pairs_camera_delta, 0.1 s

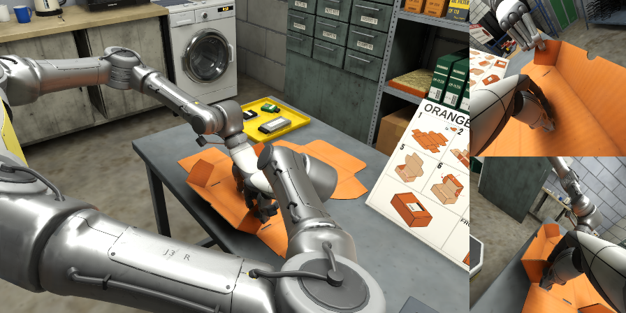R 47 132 883, -9 73 67, -56 -60 57, 0, tips 18 41 122, 20 55 123, 7 48 68, -11 45 61. L 34 113 1039, 3 83 55, -61 -42 67, 0, tips 19 -44 118, 21 -54 119, 7 -47 75, -11 -44 66. Base. Camera 667, -3 -84 -55

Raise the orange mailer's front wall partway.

R: position x=+21 y=-3 z=+16 rotation rx=+0.4 ry=-0.1 rz=-0.2 grip=+1 thumb thumb_x=+2 thumb_y=+22 thumb_z=-10 index index_x=+4 index_y=-19 index_z=-12 middle middle_x=+0 middle_y=+0 middle_z=+0 ring ring_x=+0 ring_y=+0 ring_z=+0 | L: position x=-2 y=+10 z=+5 rotation rx=-0.1 ry=-0.1 rz=+0.1 thumb thumb_x=+1 thumb_y=-14 thumb_z=-4 index index_x=+2 index_y=+11 index_z=-6 middle middle_x=+0 middle_y=+0 middle_z=-3 ring ring_x=+0 ring_y=+0 ring_z=-3 | base forward=+0 left=+0 turn_left=+0.0
